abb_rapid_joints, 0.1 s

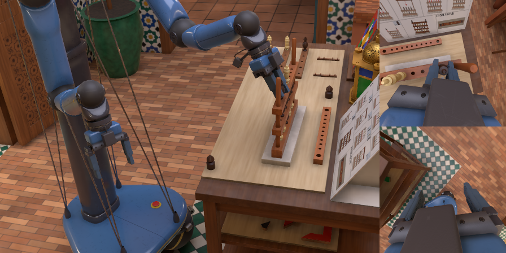R joints 23 -4 127 0 -106 0, 417 -358 968, 27 -11 -96, -39 -92 0, 94. L joints -16 42 76 -6 -87 10, 742 49 1084, 52 -4 -85, -8 -100 0, 21. Torso joints 741. Base. Camera 1334 -1190 1890, -50 66 -55, 83 56 -8
T_ROB_R: MoveAbsJ [23.0,-3.9,126.5,0.0,-105.6,0.3], vmax, fine, tool0;
T_ROB_R: g_MoveTo 94.0;
T_ROB_L: MoveAbsJ [-16.0,41.9,75.8,-5.9,-86.7,10.3], vmax, fine, tool0;
T_ROB_L: g_MoveTo 21.3;
Set_torso [741.3];
Set_base [0.0,0.0,0.0];

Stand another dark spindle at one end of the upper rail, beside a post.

T_ROB_L: MoveAbsJ [-16.0,41.5,75.7,-5.9,-86.2,10.3], vmax, fine, tool0;
T_ROB_L: g_MoveTo 0.1;
Set_base [-0.1,0.1,0.0];
